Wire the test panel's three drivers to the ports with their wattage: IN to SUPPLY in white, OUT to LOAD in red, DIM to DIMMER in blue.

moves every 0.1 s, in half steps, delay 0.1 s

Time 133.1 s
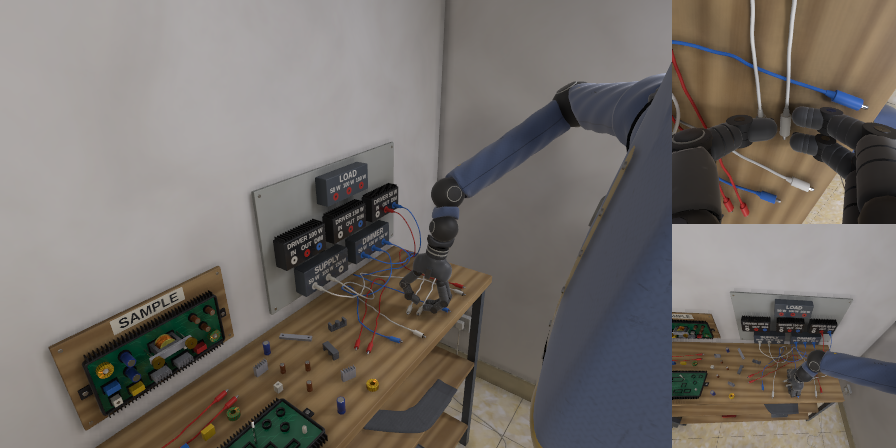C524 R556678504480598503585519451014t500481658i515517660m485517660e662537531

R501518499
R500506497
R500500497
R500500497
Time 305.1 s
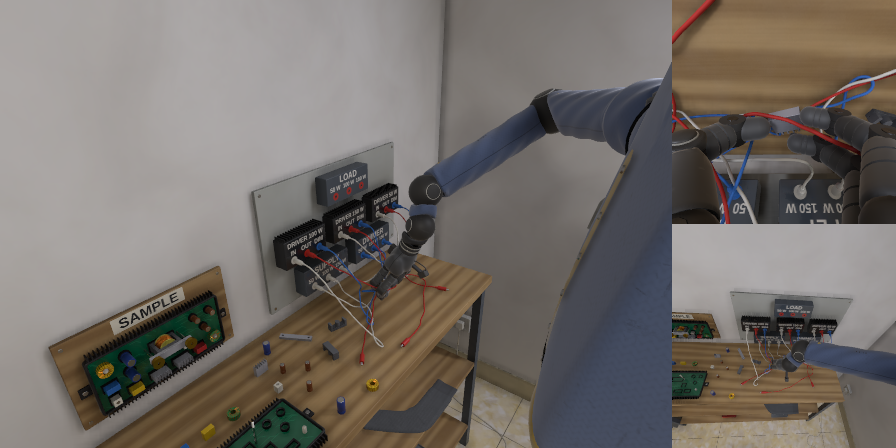C524 R531667513468591527430496429023t500474660i515526662m485515658e648542534

R502498493500502500500
R500500489499506499500i500489495e486496502
R499500487500508497500i500488495
R499502487499508496500
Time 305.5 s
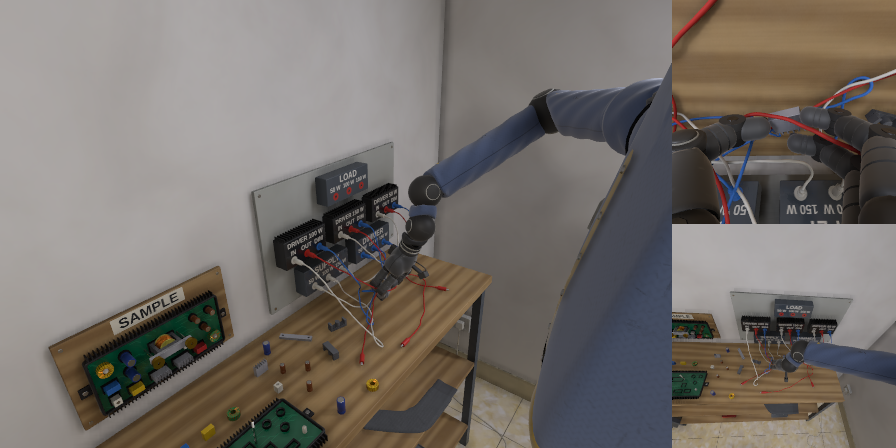C524 R530667512469591527428496431023t500474660i515526662m485515658e644541534

R499504487499508496500
R500504489497508497500
R500504489497508497500
R500504489499508496500
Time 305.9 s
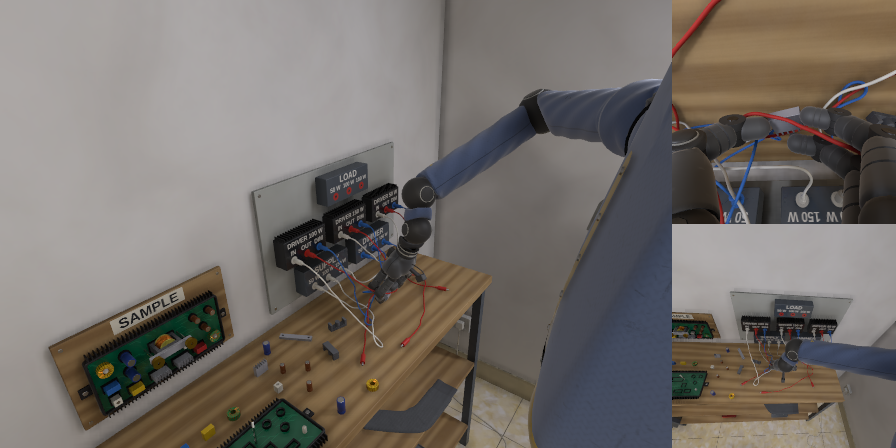C524 R530668510473592528424497435023t500474660i515526662m485515658e641542534

R499504487499508496500
R498504489497508497500
R498504489497508497500
R500504489497508497500
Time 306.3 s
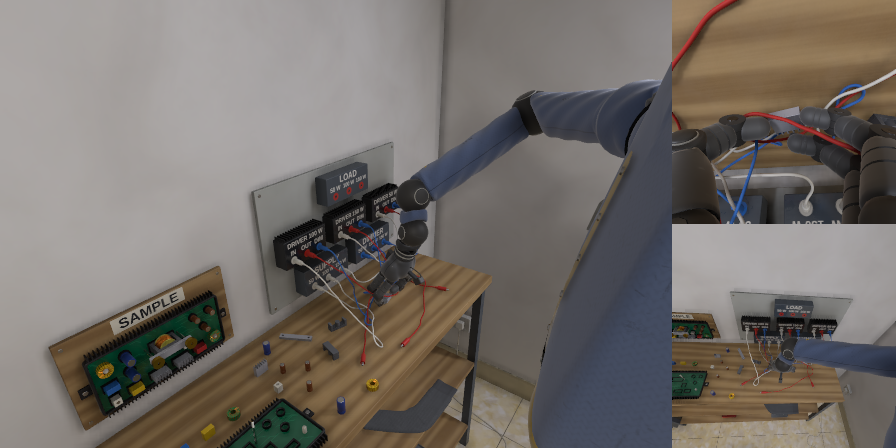C524 R530670508477593527420497441023t500474660i515526662m485515658e634543535

R499504487497510497500
R500504489497510497500
R499504487496508496500
R499504487496508496500
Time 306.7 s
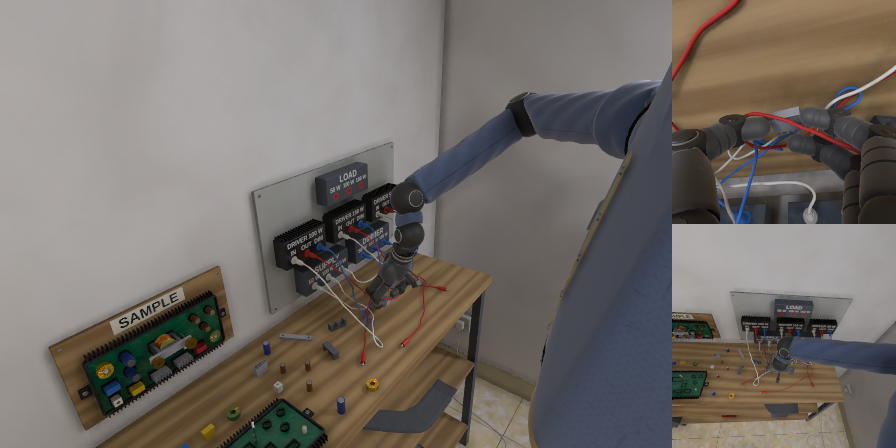C524 R530671506480594527416498446023t500474660i515526662m485515658e631543535

R499504490497510497500
R499504490497510497500
R499504487497510497500
R498504486497510497500
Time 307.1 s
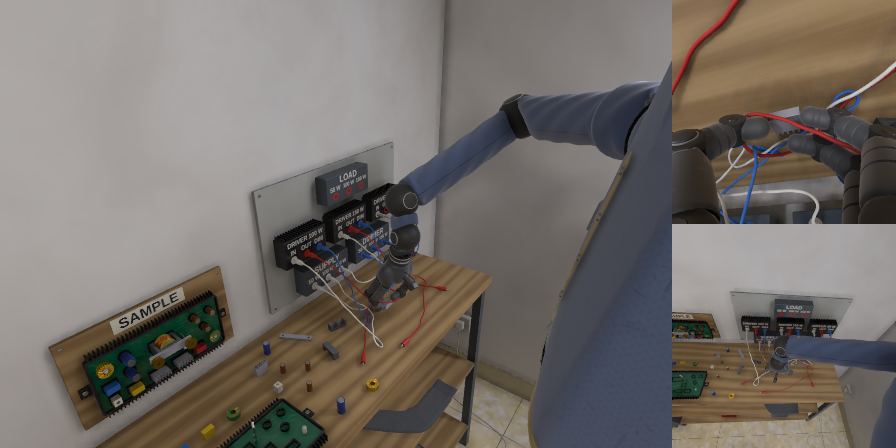C524 R530673504485596525412498452023t500474660i515526662m485515658e626544534

R498504489496510496500
R499504490496510496500
R498504489496510498500
R498504489496510498500
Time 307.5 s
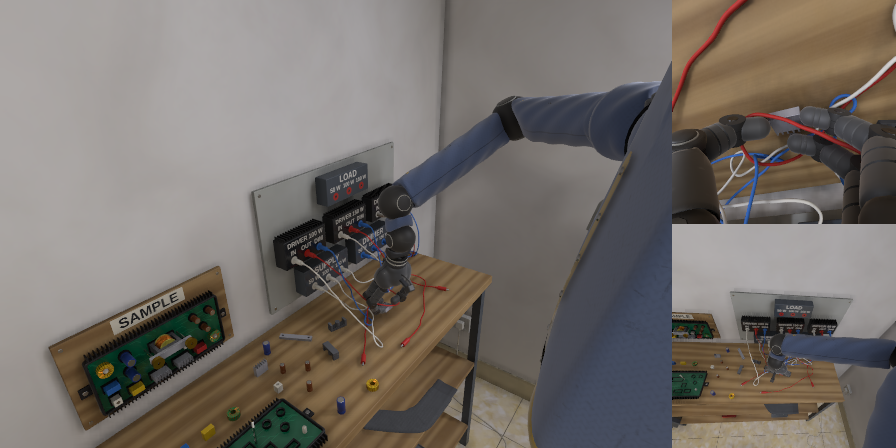C524 R530675502489597523409499459023t500474660i515526662m485515658e622545534

R499504490497508497500e486500499
R499506490497508497500
R500506492496508498500
R502508493496506498500
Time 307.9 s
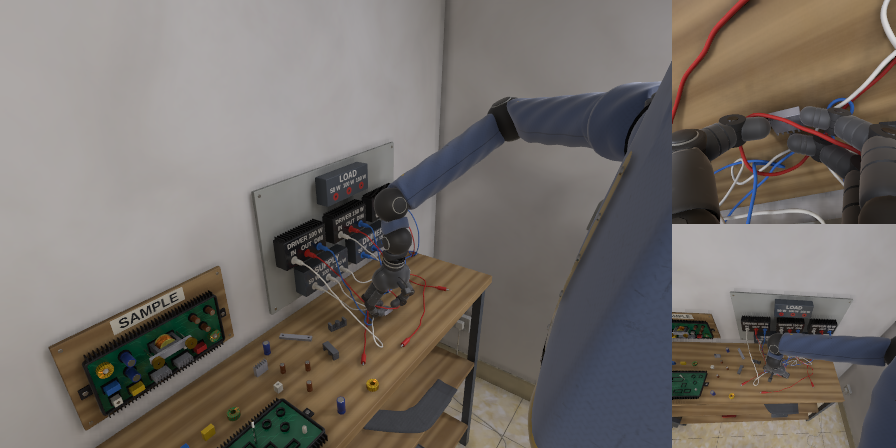C524 R529677500492598520406500466023t500474660i515526663m485515658e618546534

R500508494499504499500
R500506494
hold
R502500496500500500500
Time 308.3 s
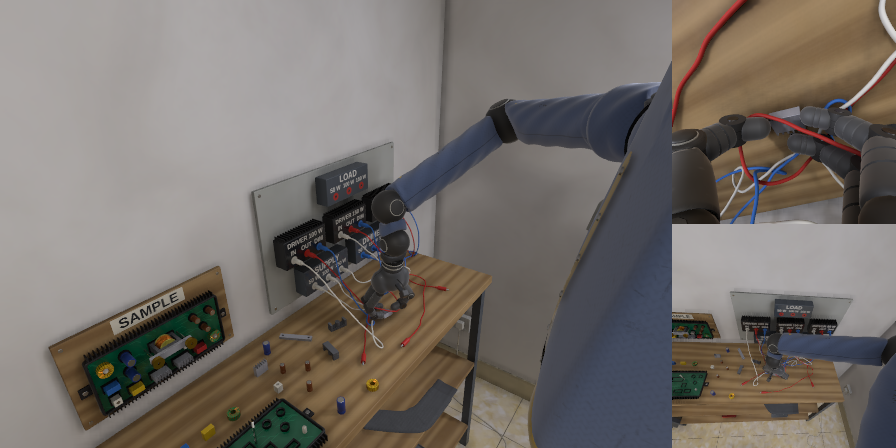C524 R529678500494598519405500469023t500475659i515526663m485515658e618547533

hold
R501498499m500499500
Rt500505497i500490495m500501500
R501498499t500501498i500495496m500506501
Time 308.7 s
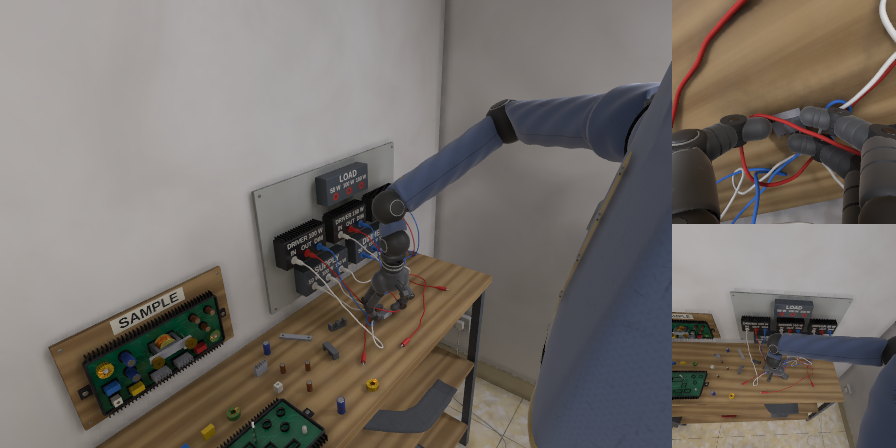C524 R530678500493598519405500469022t500475659i515526663m485515658e618547534

Rt500498500i500499498m500510502
Rt500498500i500500498m500510502
R500488497503500500500t500498500m500509501
R500476497506500500500t500497501i500500499
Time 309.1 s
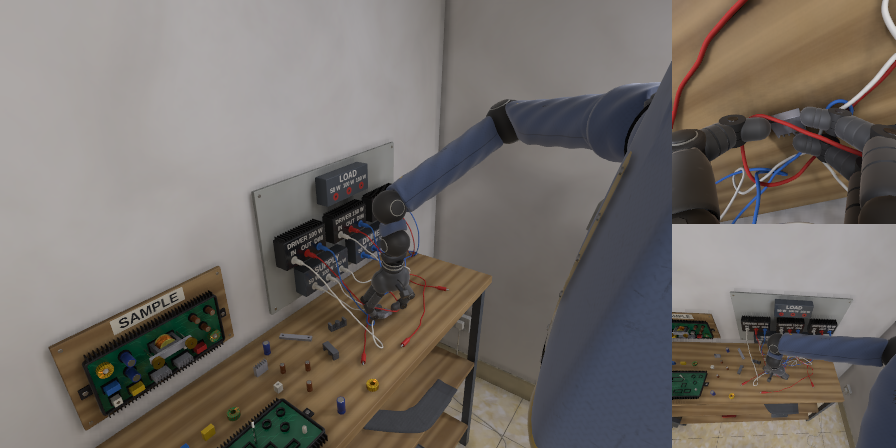C524 R530679500493598519405500469027t500475658i515526661m485522660e618547534

R503470497507500502500m500504501
R503470497510500505500
R503470497515498505500t500500499m500501500
R504470499518496505500t500501500m500499500
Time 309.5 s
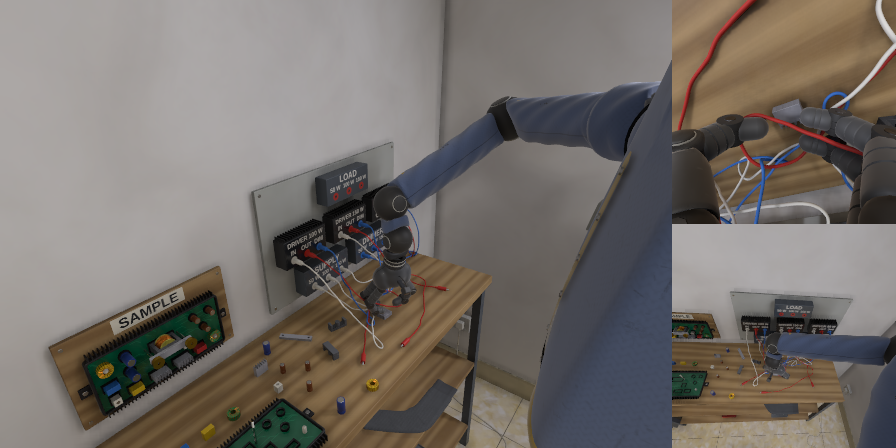C524 R530674500492597524405500469032t500472659i515525660m485528661e618545534

R506470497518496505500m500498499
R506472497518496505500e490488501
R506472497518496505500e484482501
R506470497517496506500m500499500e486478499
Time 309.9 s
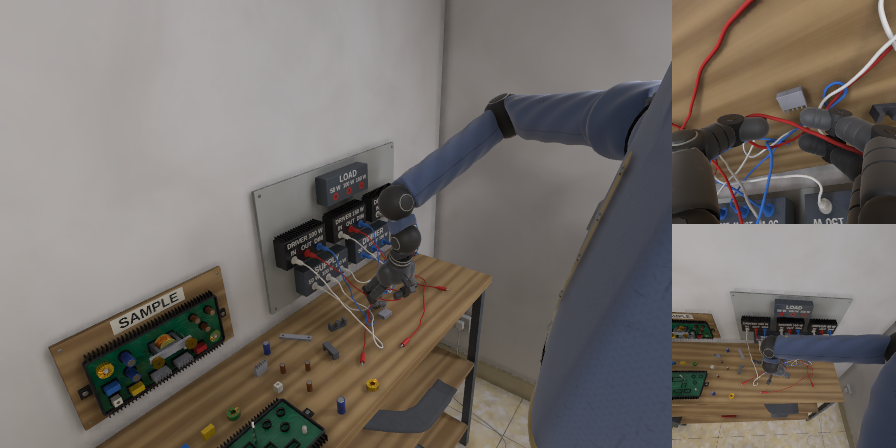C524 R531667501486592537406500465030t500473659i515525660m485526660e615541534

R506480497511496503500e493482501
hold
hold
hold
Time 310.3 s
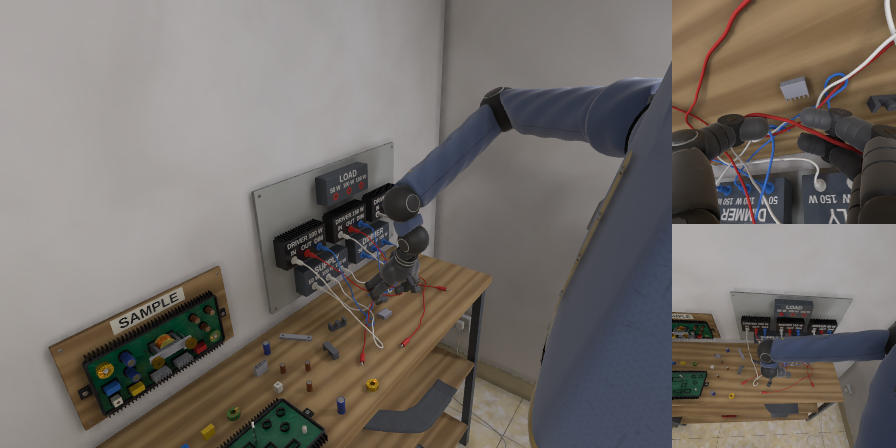C524 R532664501483589542407500463030t500473659i515525660m485526660e613539534

hold
R500480494508496503500e494482503
R505464493515490508500e489460502
R506456492515486508500e500460500
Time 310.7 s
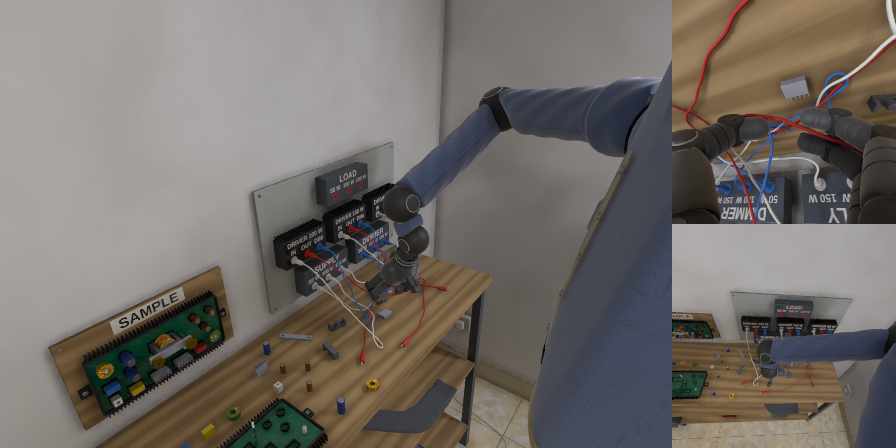C524 R532663501482588544407500462030t500473659i515525660m485526660e612537534

R509458492514486506500
R510460493513486505500
R510462496513486505500
R512460495510484505500
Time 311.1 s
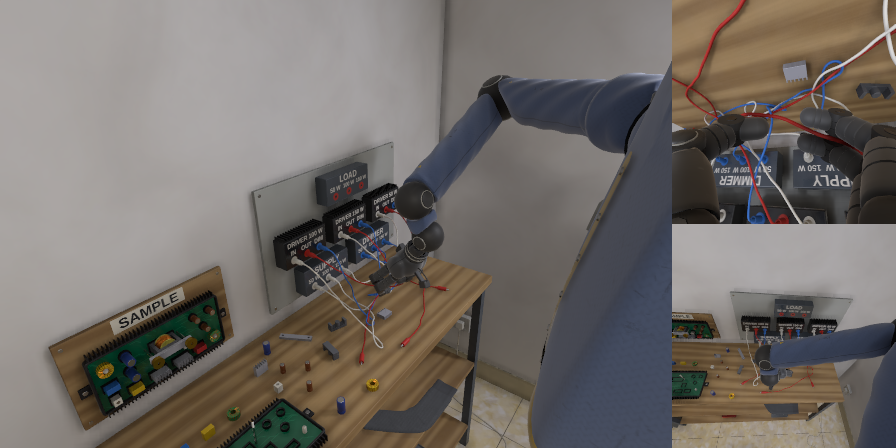C524 R534653500472581551413500451030t500473659i515525660m485526660e613530534

R512460492510484505500
R514460492507486505500
R513464493506486503500
R509476495e557496502
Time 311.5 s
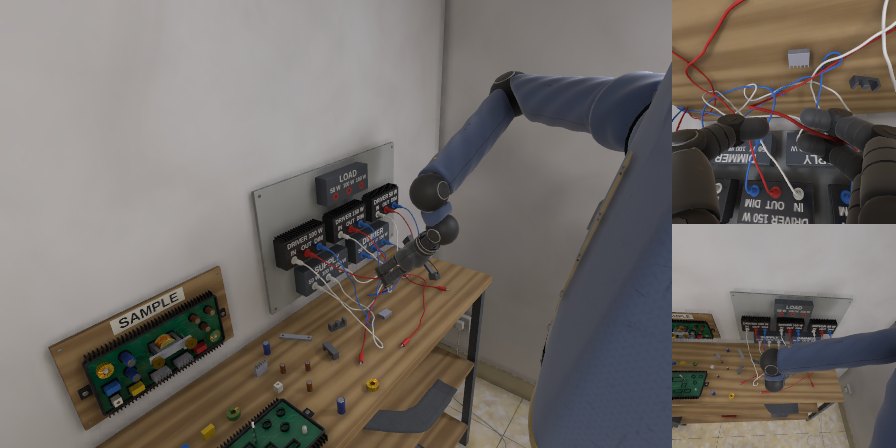C524 R536646500464578552418500443030t500473659i515525660m485526660e622529535

R503488494e528498501
Re517502501
hold
hold
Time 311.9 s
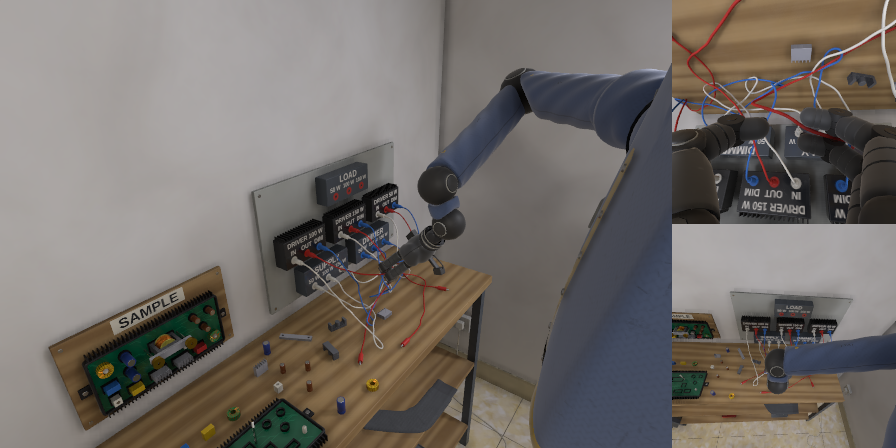C524 R537643500462577551420500440030t500473659i515525660m485526660e627527535

R508482488496500498500
R515470478493498495500
R515466475492498494500
R511468479490500493500
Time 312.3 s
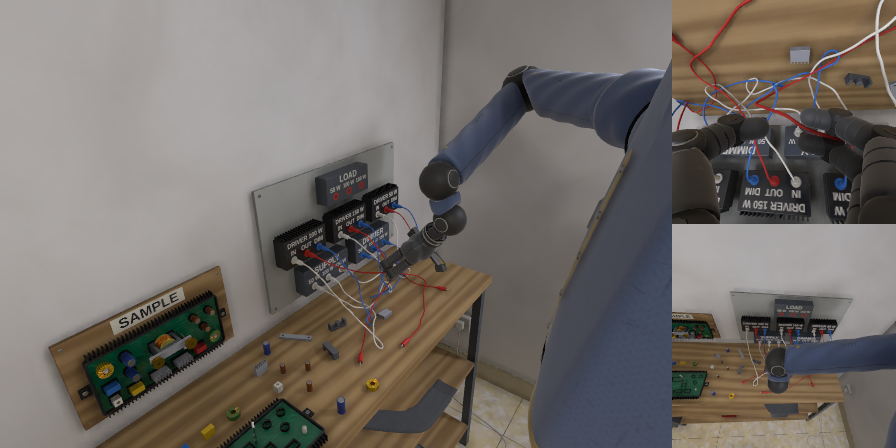C524 R539640497463579548421500439030t500473659i515526660m485526660e629524535

R506472483489502491500
R503476486488502490500e516474499
R502478487486500488500e520472498
R500480489485502487500
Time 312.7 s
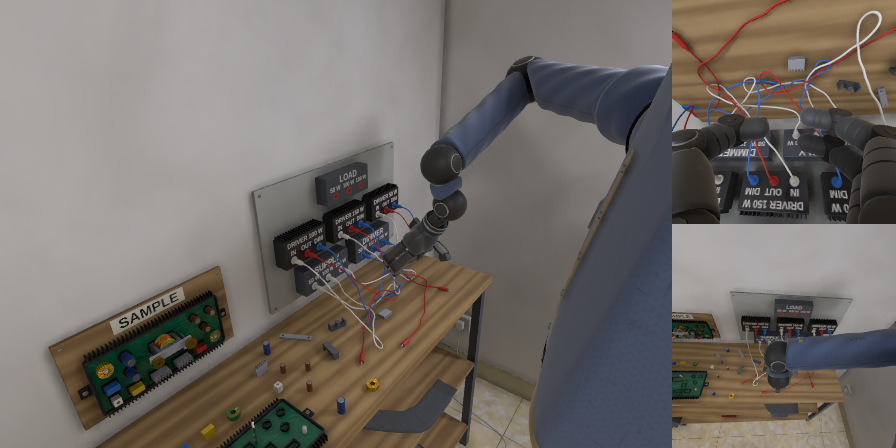C524 R540635494468585542420500440030t500473659i515526660m485526660e630517535

R499484490482502487500
R496486490482502487500
R499492493489502491500
hold
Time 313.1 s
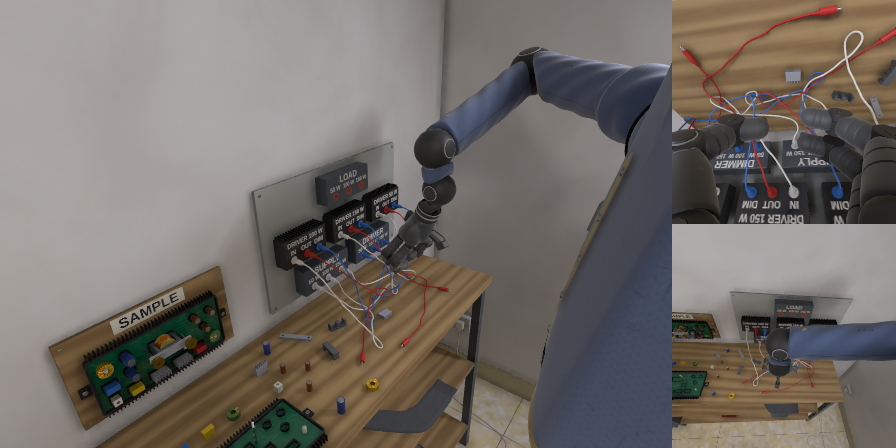C524 R540632492477592531419500441030t500473659i515526660m485526660e631514535

hold
hold
R496508498t500493500i500507500m500507500
R491520503499500499500
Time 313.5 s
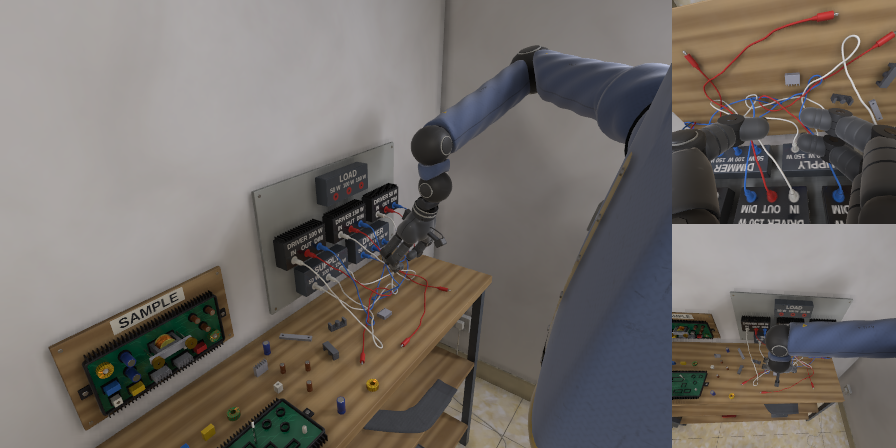C524 R540632492478593531419500441030t500473659i515526660m485526660e631514535

R487534507
R484546509496500498500
R481558512490500495500e503534503
R477568516488500492500e494534503
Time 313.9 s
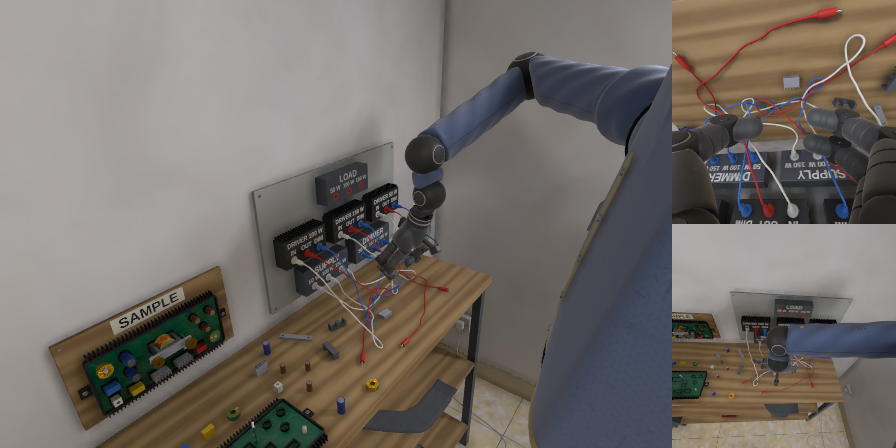C524 R537641494480594528419500441044t500466659i515532660m485532660e629520535

R475572517483502491500e494540503
R475574517482502489500e490540501
R477572516482502489500e483538502
R478568515483502491500e482536501
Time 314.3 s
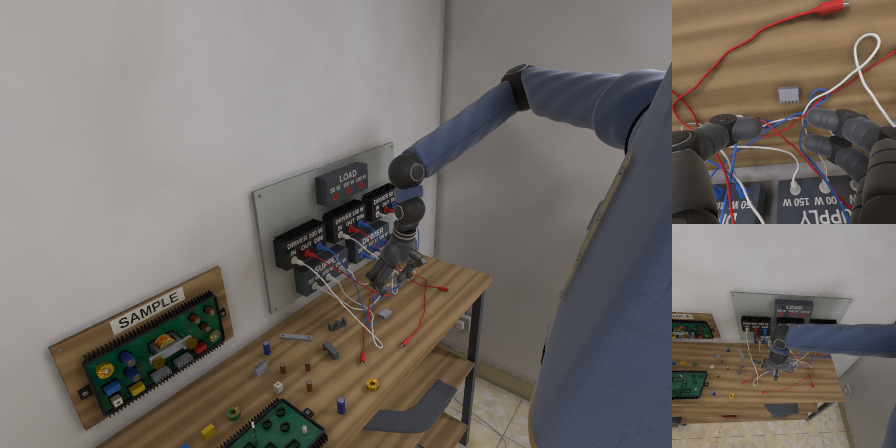C524 R531658499488598516418499442044t500466659i515532660m485533660e623528535

R484560512488500492500e484532501
R487546509492500497500
R490534504496500498500
R494522503
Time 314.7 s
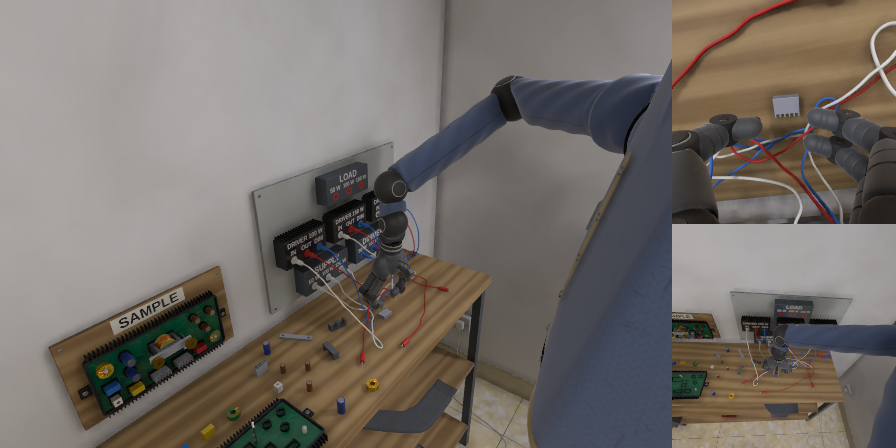C524 R528670501492599508418499443044t500466659i515532660m485533660e620532535

R497508500
hold
hold
R500498497
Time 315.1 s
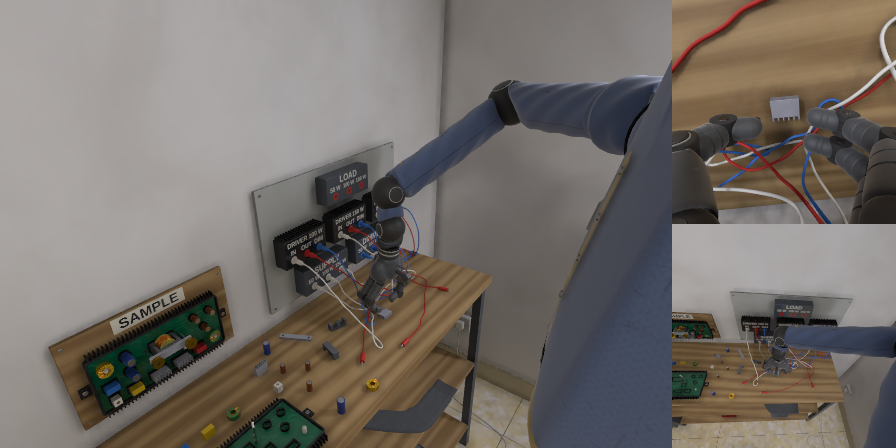C524 R528673502493599508418498443044t500466659i515532660m485533660e619534535

R499502499
R499506499
R499508499
R499508499
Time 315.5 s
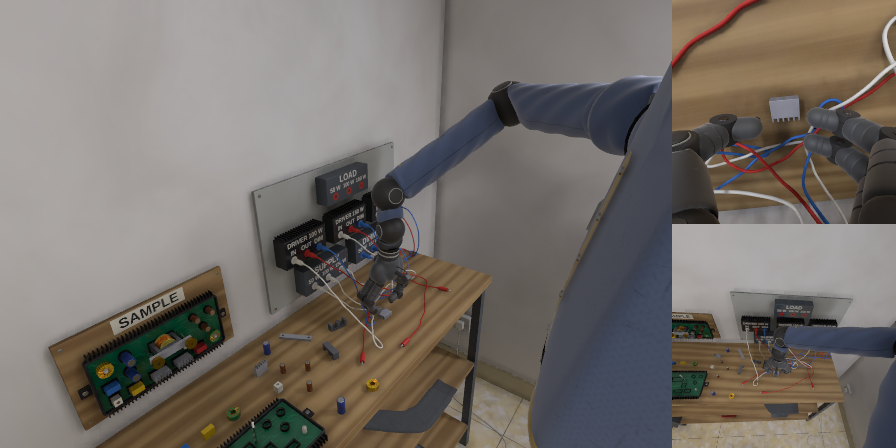C524 R527674502493599508418498443044t500466659i515532660m485533660e619535535

R499508499
R499508499
R499508499
R499508499
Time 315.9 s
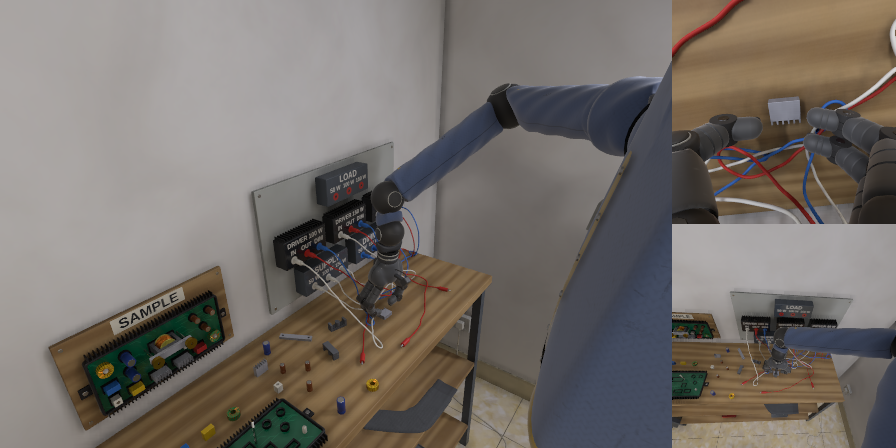C524 R527677502493599508418498443044t500466659i515532660m485533660e618537534

R499508499500502500500
R499508499
R499508499
R499508499
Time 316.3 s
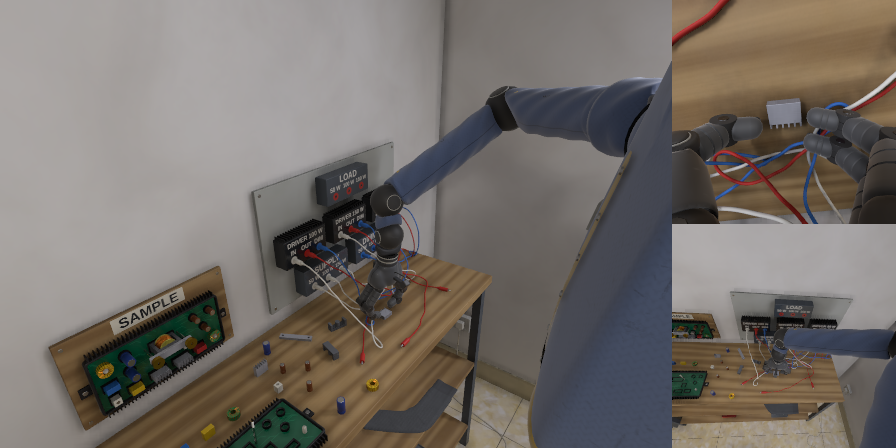C524 R527679503493599508417498444044t500466659i515532660m485533660e617538534

R499508499
R499508499
hold
hold
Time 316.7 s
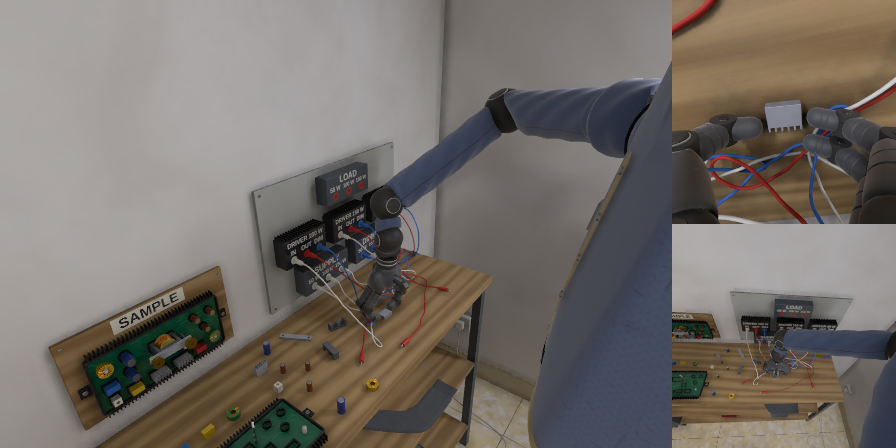C524 R526681503493599507418498443044t500466659i515532660m485532659e617540534

R501500499500500500500m500501501
hold
Rt500506500i500496500m500497501
R497500500i500489500m500490501
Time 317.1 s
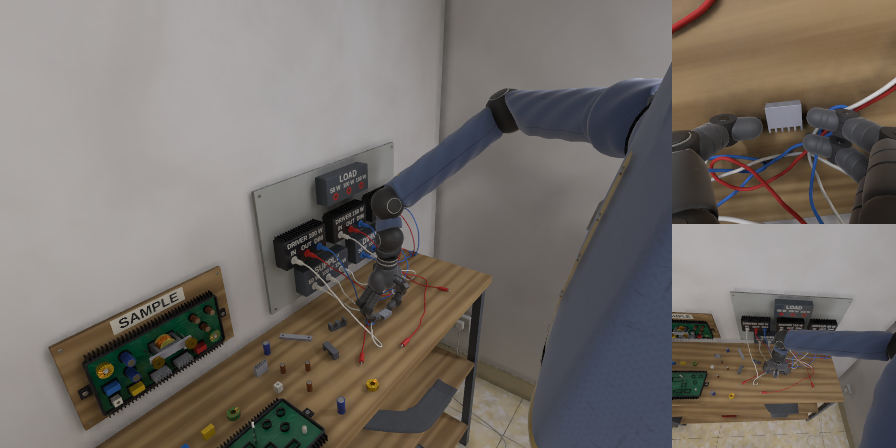C524 R526681503492599507418498443043t500466659i515532660m485532659e617540534

R497502503t500506500
R499500501i500495500m500495501
Rt500499500i500499500m500500499
Rt500501498i500497499m500498499
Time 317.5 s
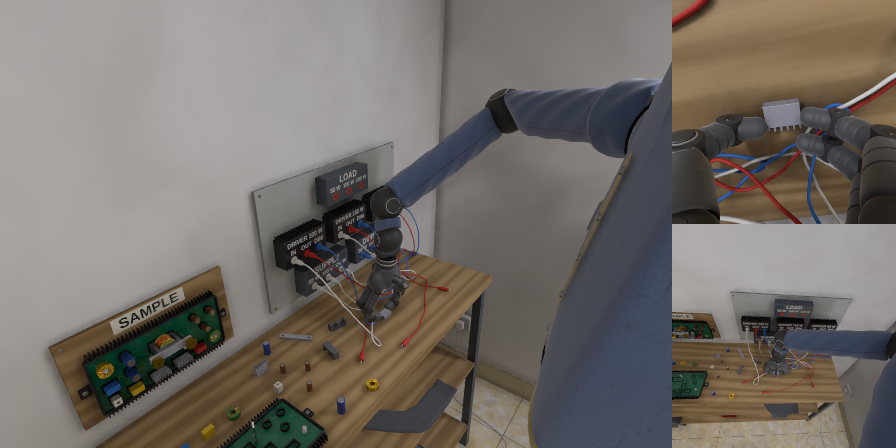C524 R526681503492599507418497443031t500472659i515525660m485524660e617540534

Rt500504497i500495498m500496498
Rt500506497i500494497m500495498
Rt500506498i500494498m500495499
Ri500493498
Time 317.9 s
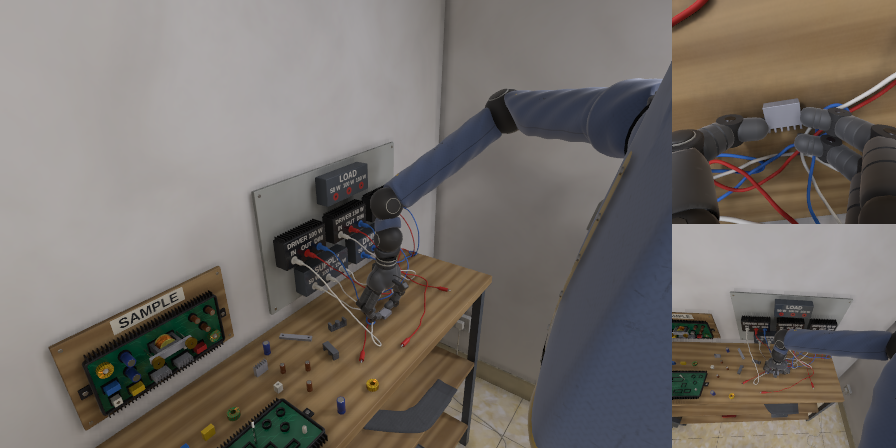C524 R526682503492599507418498443028t500473658i515525660m485522658e617540534

hold
Rt500505498m500498500
Rt500506498i500492498
hold
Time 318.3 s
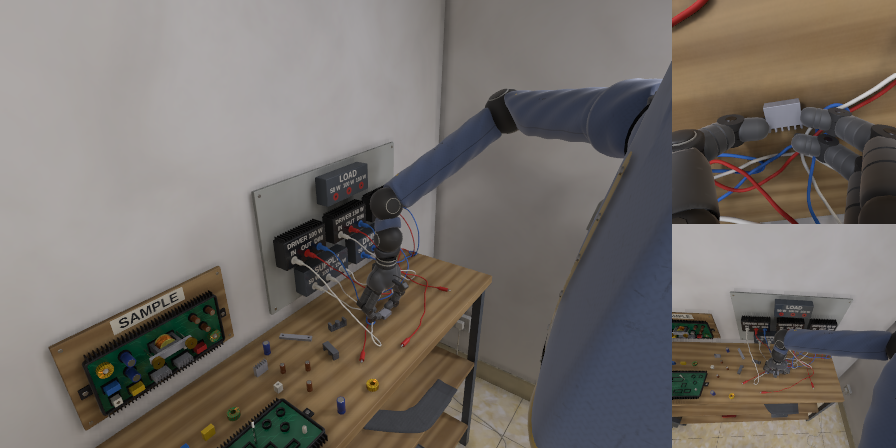C524 R526682503492599507418498443026t500473658i515525660m485519658e617540534

hold
hold
R501498499e497498500
R503488497e497490500
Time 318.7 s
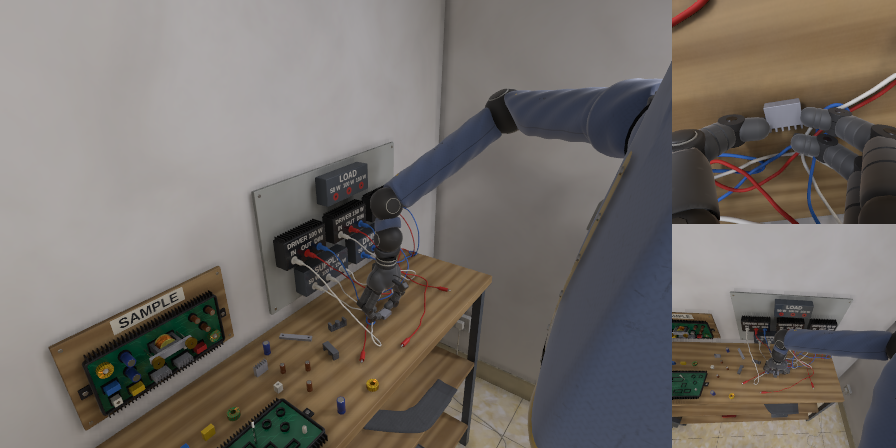C524 R526682503492599507418498443026t500474658i515525660m485519658e617540534

R506476497
R513462493506500503500t500506498i500491497m500498500
R523454490508500506500
R532454487511500512500
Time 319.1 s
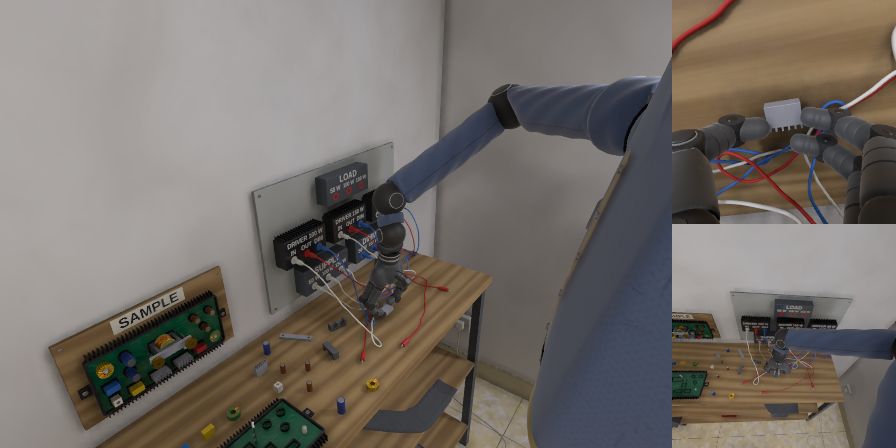C524 R528675503490599510418498443025t500474658i515525661m485517658e621536535

R533464486512500513500
R530474488511500509500
R522482491507500505500
R510490493
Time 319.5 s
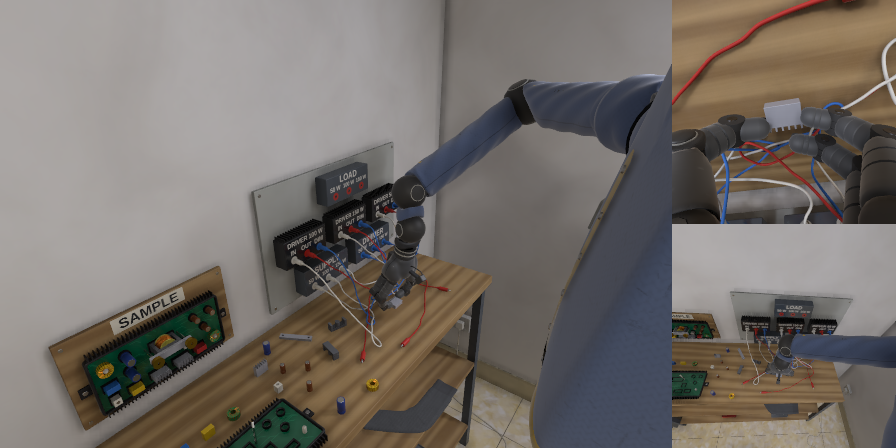C524 R534669501483597517418496443025t500474659i515525661m485517658e629535535

R503496494
hold
hold
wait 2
R506492497503498503500
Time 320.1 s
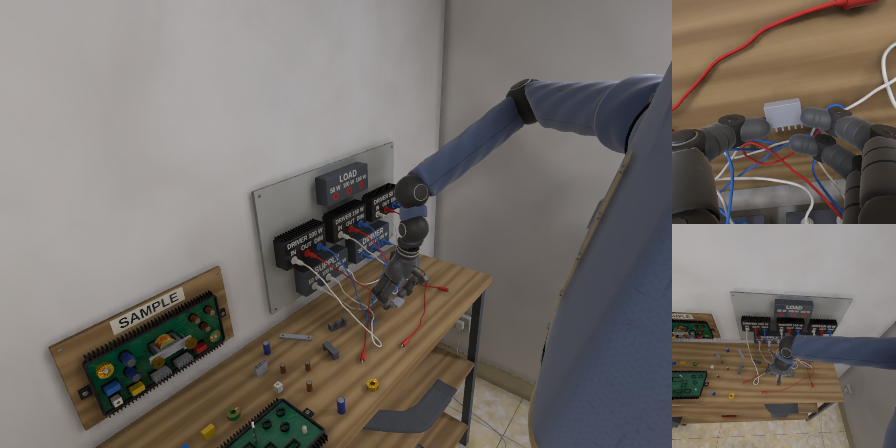C524 R535669500483597518418496443025t500474659i515525661m485517658e631534535

R513488496507498510500e540498499
R523484495512496516500
R530480494515496519500
R537478496519494523500
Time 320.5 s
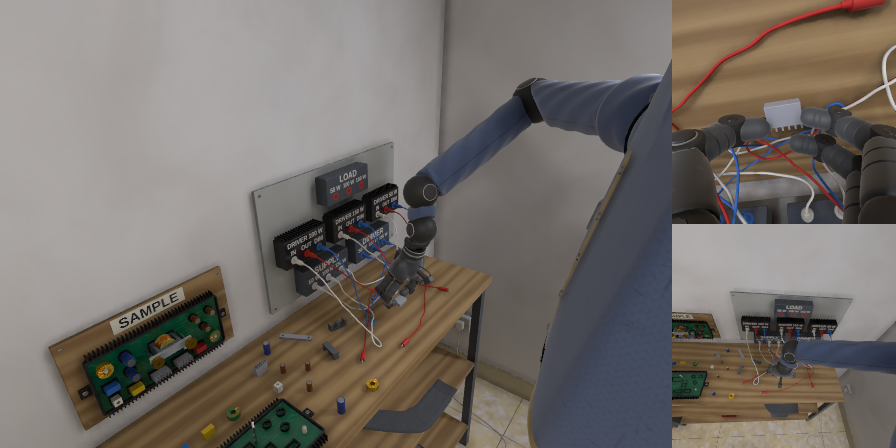C524 R538667500475594523420493441024t500474659i515525661m485517658e642535535

R540478496519494526500
R540482496519494526500
R535484497517494525500
R531488498516494523500e637534457
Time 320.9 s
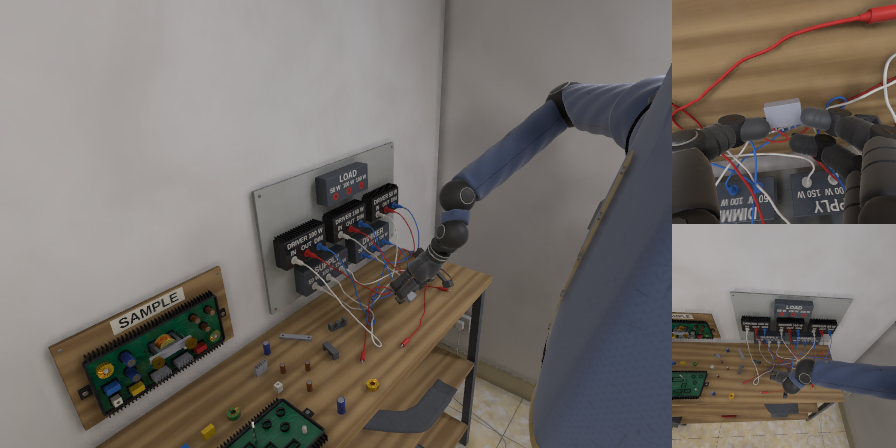C524 R545663500460586533423488437024t500474659i515525661m485517658e661539532

R528490501516496520500e622534458
R525492501515496519500e599530460
R525492501512496519500e582526462
R525494504512496519500e566528466
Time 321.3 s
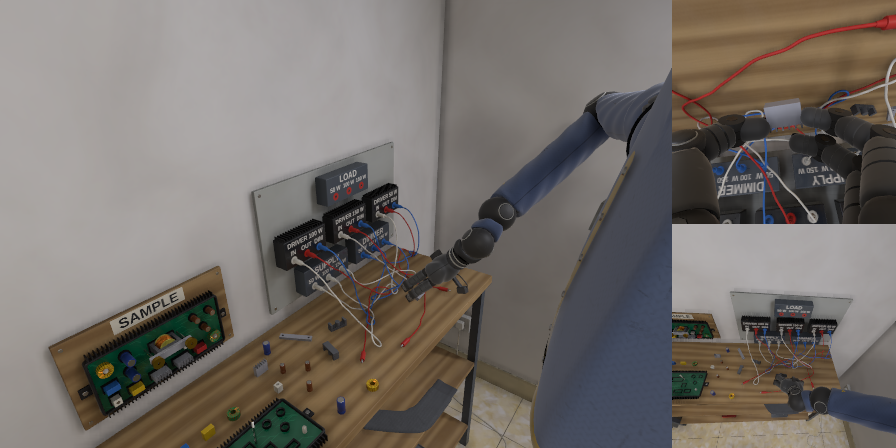C524 R551661501447574541427485433024t500474659i515525661m485517658e687546522

R525496504515494519500e549524474
R525496504516494520500
R528500504517494525500
R532502505520494528500
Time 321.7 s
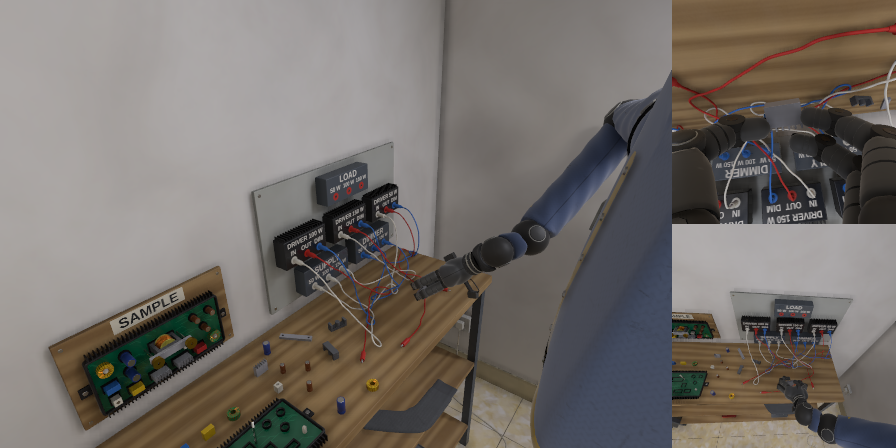C524 R556659502436562546432482429024t500474659i515525661m485517658e694551518

R534506507524496529500
R532510508526496531500
R530516505526494531500
R527518505526494531500
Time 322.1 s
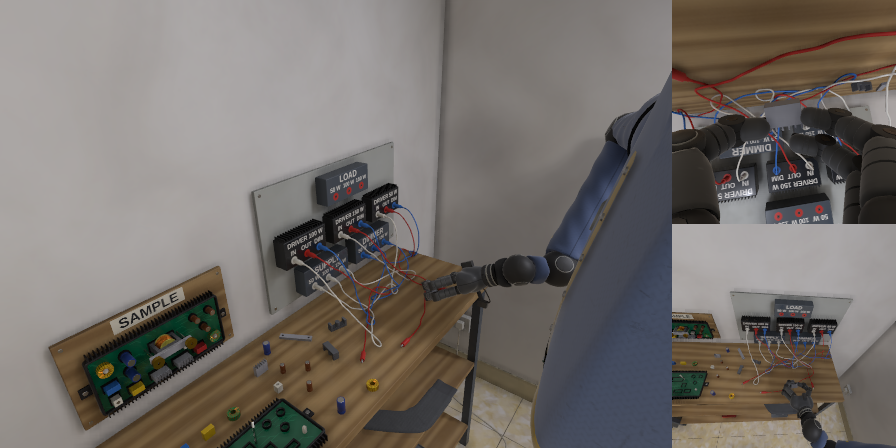C524 R562660504425544550438481424024t500474659i515525661m485517658e694558517

R523524504524494529500
R518528502524494529500e475578485
R513528499522496526500e482580478
R511530498518496522500e488574475
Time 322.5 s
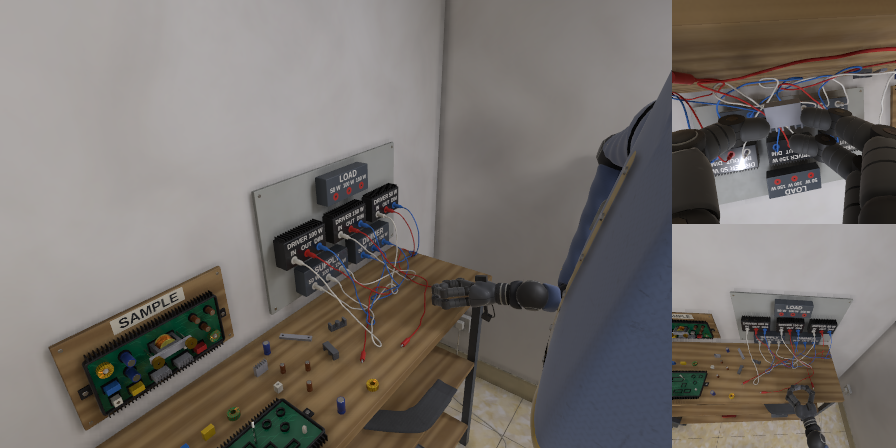C524 R568666506416515551446482417024t500474659i515525661m485517658e689576513

R506528497509498513500e495554480
R503524497e499534484
R500514497501502501500e502518490
hold
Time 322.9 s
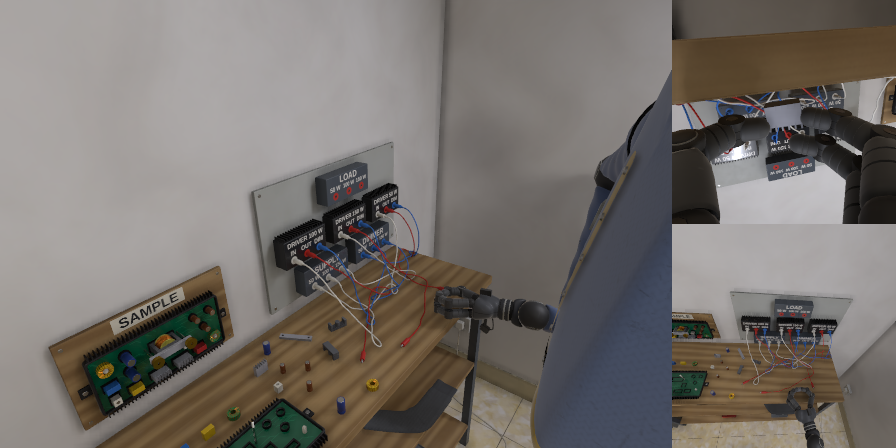C524 R569671506414506551449483416024t500474659i515525661m485517658e689584510

hold
R500496497
hold
R500500497
R500506497e506506495
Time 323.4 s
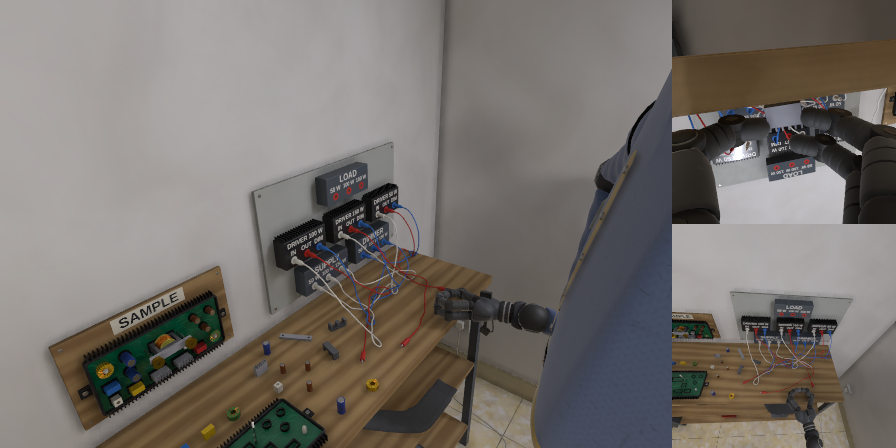C524 R569672506414505551448483416024t500474659i515525661m485517658e689584510

R500508497e512508492
R500506497e512506492
R500504497e512504492
R502504496e512504492
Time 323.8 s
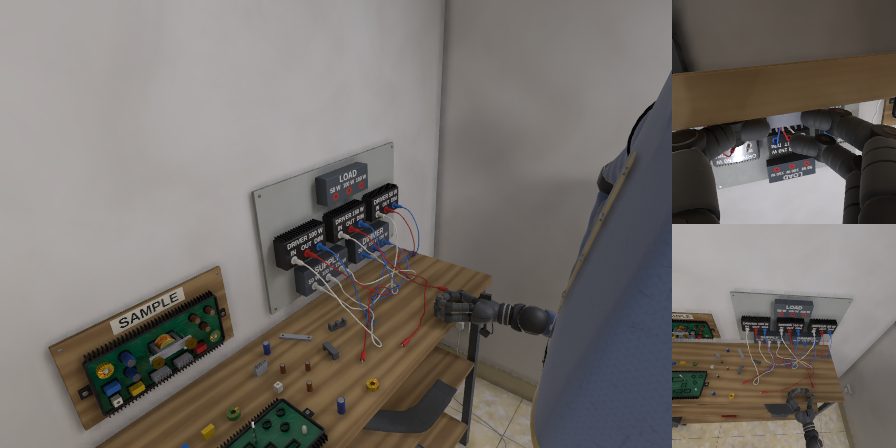C524 R569674506414505551448483416024t500474659i515525661m485517658e690586508

R500504497e512504492
R500502497e512504492
R500502497e510502493
R500496497e497498503
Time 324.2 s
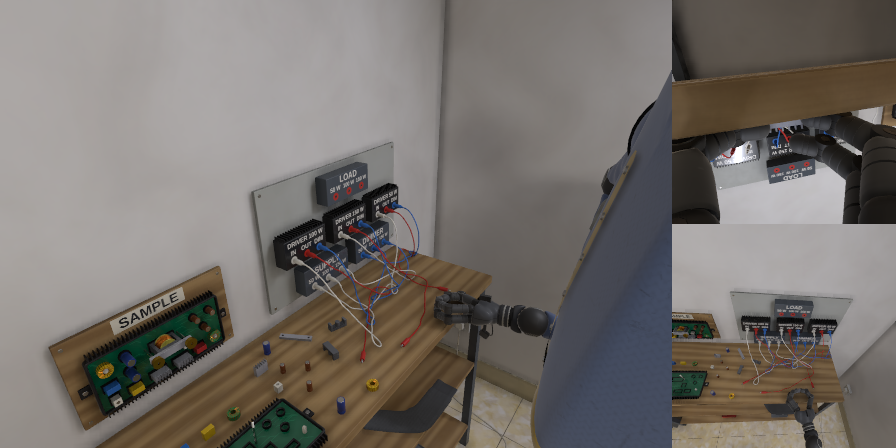C524 R569675506414505551449483416024t500474659i515525661m485517658e692587506

hold
hold
hold
hold
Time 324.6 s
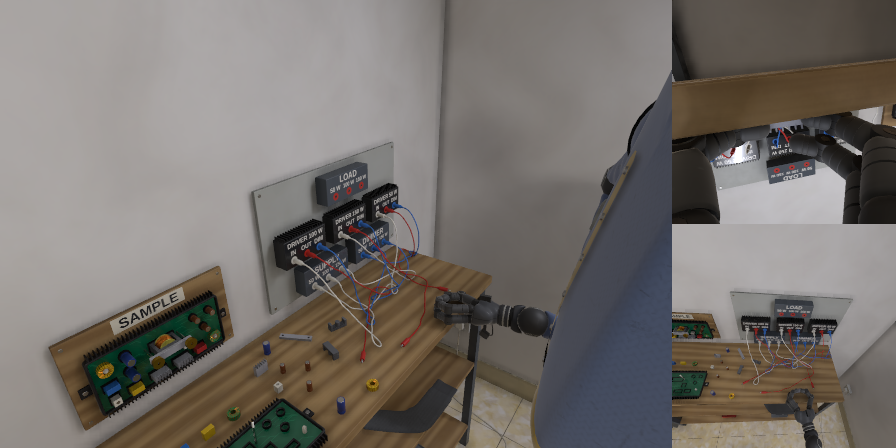C524 R569675506414505551449483416024t500474659i515525661m485517658e692587507

hold
hold
R501498499e509500495
R501500499e513500493
Re513500493
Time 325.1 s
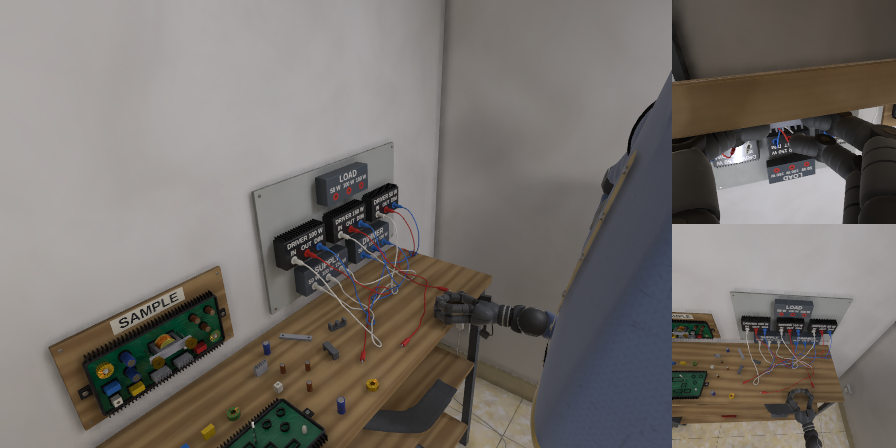C524 R569675506414505551448483416024t500474659i515525661m485517658e693588506

hold
R500500497e512502492
Re513504491
R500496497e496496504
